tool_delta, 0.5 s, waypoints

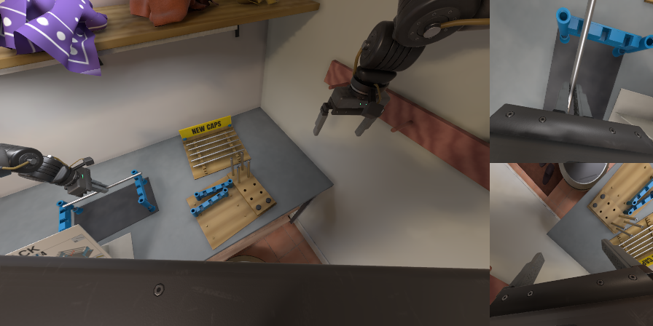R 265 336 345, 0 100 0, -100 0 2, 110. L -604 649 317, 22 97 14, 52 0 -85, 10. Base. Head 1 54. Camera 777, 0 82 57, 100 0 0

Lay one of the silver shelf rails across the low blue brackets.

R500500500 L466496520499499500490 B500500500
